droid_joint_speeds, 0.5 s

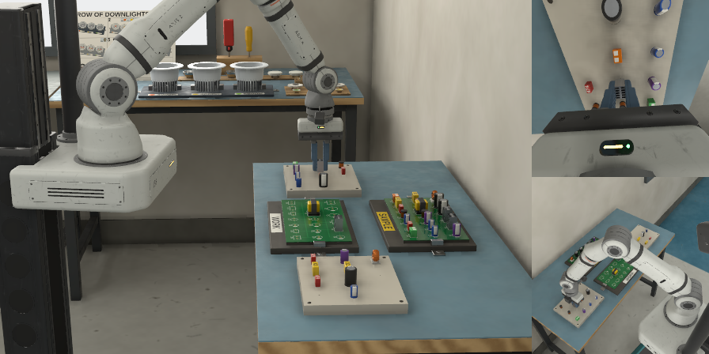R joints -34 45 102 -1 33 116, 513 302 41, 1 0 -100, -99 -15 -1, 15. Torso joints 546. Base. Camera 671 -1866 680, -13 95 -29, 99 13 -1

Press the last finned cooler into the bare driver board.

[0.12, -0.23, 0.10, 0.00, 0.13, -0.12, 1.00, 0.000, 0.000, 0.000, 0.000]
